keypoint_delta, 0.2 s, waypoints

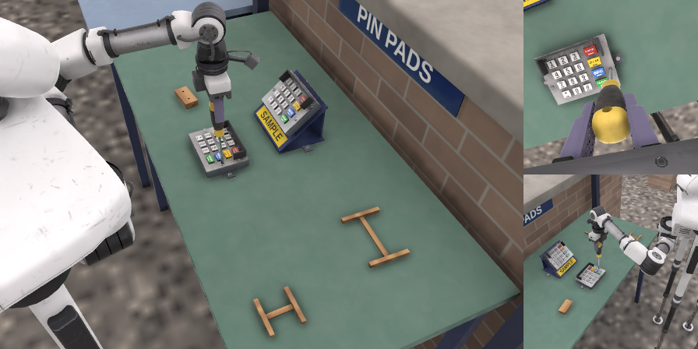R -97 713 858, 1 100 0, 31 -1 -95, 31. Base. Camera 913, 1 73 68, 100 -1 0

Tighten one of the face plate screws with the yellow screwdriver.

R500502501540499485460501515 B500500500
